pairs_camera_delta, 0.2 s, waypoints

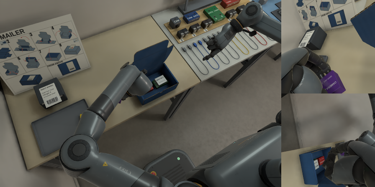R 329 -222 910, -49 12 87, -52 76 -39, 0, tips 35 77 94, 30 110 120, 6 40 65, -13 37 59. L -111 17 900, -7 47 88, 97 23 -4, 34, tips 17 -21 123, 26 -72 125, 6 -72 124, -13 -42 57. Base. Camera 1791, 7 -42 -90

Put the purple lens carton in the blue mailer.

R: position x=+0 y=+0 z=+0 thumb thumb_x=+0 thumb_y=+0 thumb_z=+0 index index_x=+0 index_y=+0 index_z=+0 middle middle_x=+0 middle_y=+0 middle_z=+0 ring ring_x=+0 ring_y=+0 ring_z=+0 | L: position x=+35 y=-21 z=+8 rotation rx=-0.3 ry=+4.1 rz=+7.5 grip=-14 thumb thumb_x=+1 thumb_y=-17 thumb_z=-4 index index_x=-1 index_y=+10 index_z=-2 middle middle_x=+0 middle_y=+10 middle_z=-3 ring ring_x=+0 ring_y=+1 ring_z=+0 | base forward=+0 left=+0 turn_left=+0.0
